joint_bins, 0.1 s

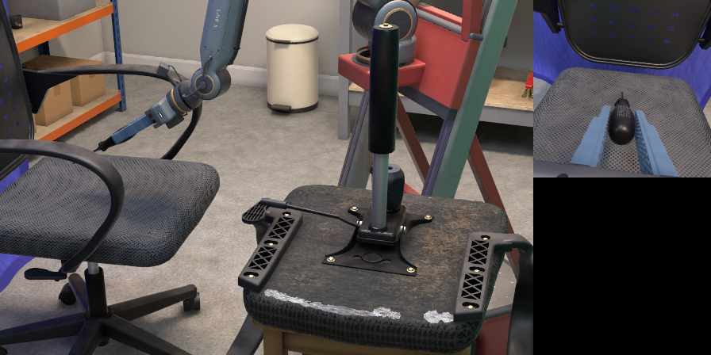R joints 2 40 127 -140 47 -7, 727 -144 668, 69 -48 -53, -59 -81 -4, 33. Torso joints 435. Camera 1140 1846 1443, -34 -85 -41, -93 38 -2

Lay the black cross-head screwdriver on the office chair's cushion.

130 135 123 124 129 130 55 128
